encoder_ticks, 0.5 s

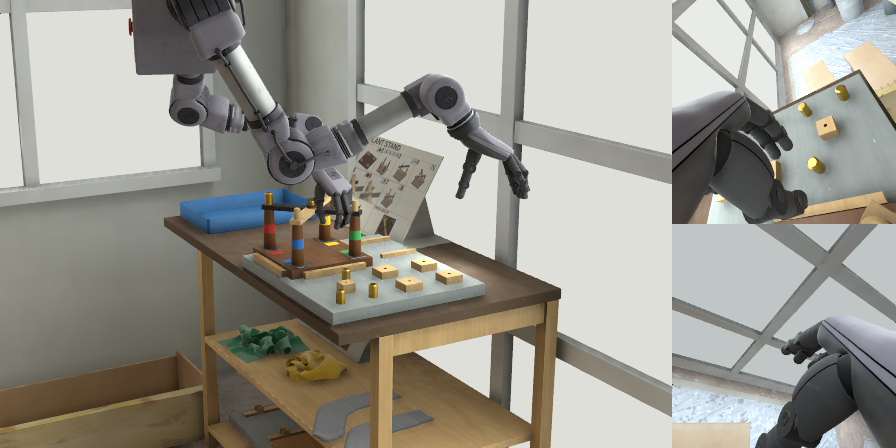R joints 22 -10 96 -10 -81 -1, 586 -210 1235, 0 0 -100, 100 0 0, 96, tips 15 -12 123, 26 105 124, 5 106 125, -16 106 122, -40 102 103. L joints -10 35 90 69 -61 -66, 361 395 1022, 0 0 -100, -58 81 0, 43, tips 15 -18 124, 23 -76 125, 5 -75 125, -11 -40 66, -27 -38 59. Torso joints 791. Base. Camera -13 -2113 1716, 15 95 -27, 99 -15 0
2301,1931,3141,1933,1124,2035,96,15,-12,123,26,105,124,5,106,125,-16,106,122,-40,102,103,1930,2446,3075,2833,1356,1296,43,15,-18,124,23,-76,125,5,-75,125,-11,-40,66,-27,-38,59,791,0,0,2048

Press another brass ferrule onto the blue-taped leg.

2301,1931,3141,1934,1124,2036,96,15,-12,123,26,105,124,5,106,125,-16,106,122,-40,102,103,2049,2289,2855,2723,1405,1206,43,15,-18,124,23,-76,125,5,-75,125,-11,-40,66,-27,-38,59,791,0,0,2048
